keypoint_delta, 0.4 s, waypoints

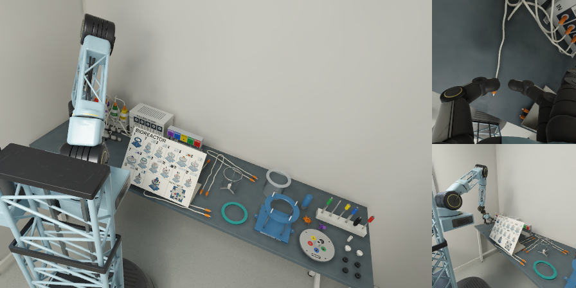R -485 1113 1267, 20 93 31, 94 -27 21, 15, tips 0 -20 158, 30 123 159, 0 18 160, -30 124 158. Base. Camera 2015, 11 62 78, 98 -17 0

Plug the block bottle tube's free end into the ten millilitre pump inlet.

R523519477472508427463522436t500500500i500502498m500500500r500502498 B500500500
